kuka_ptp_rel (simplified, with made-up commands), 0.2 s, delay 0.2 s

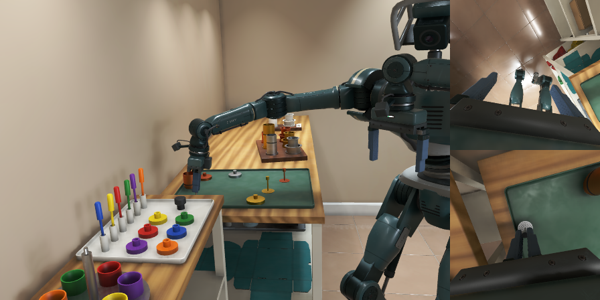R joints 84 44 -93 44 -93 75 -138, 607 -469 65, 12 -9 -99, -65 -76 -1, 11. L joints 110 42 -90 112 -71 97 -108, 392 143 252, 0 0 -100, 0 -100 0, 110. Torso joints 340. Base. Camera 1172 691 536, -49 -83 -26, -85 53 -7

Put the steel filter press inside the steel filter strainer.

R: PTP_REL {A1 1.17, A2 9.32, A3 0.14, A4 11.19, A5 -1.10, A6 1.54, A7 3.86}
R: GRIP(0.0)
L: PTP_REL {A1 -0.02, A2 0.00, A3 -0.01, A4 -0.04, A5 -0.01, A6 0.00, A7 -0.05}
